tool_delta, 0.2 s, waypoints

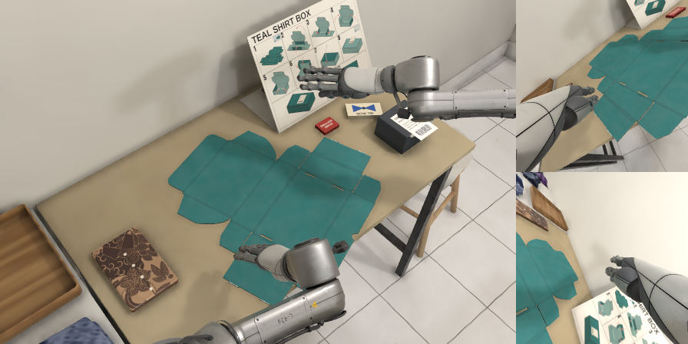R 209 920 1003, -31 88 35, -92 -37 11, 39, tips 30 105 101, 29 155 105, 5 166 110, -19 157 105. L 59 1047 560, 7 99 -8, 68 -10 -73, 37, tips 30 -105 101, 28 -151 110, 5 -166 110, -19 -156 105. Base. Camera 1148, 1 77 64, 100 -1 0

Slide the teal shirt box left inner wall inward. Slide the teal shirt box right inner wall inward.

R511428544531514517501t500500500i500500500m500500501r500500501 L500500500500500500501t500500500i500497496m500500500r500501501 B500500500
